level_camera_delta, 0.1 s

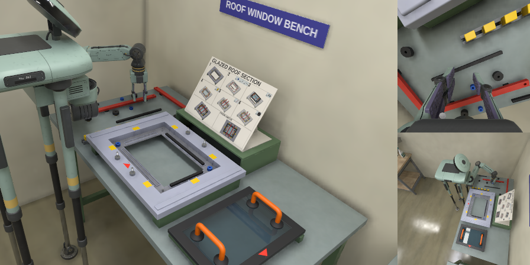R -240 829 1621, 3 100 0, -96 3 -26, 40. Base. Camera 953, 5 53 85, 100 -8 0

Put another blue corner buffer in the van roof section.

R472514542500506501500 B500500500
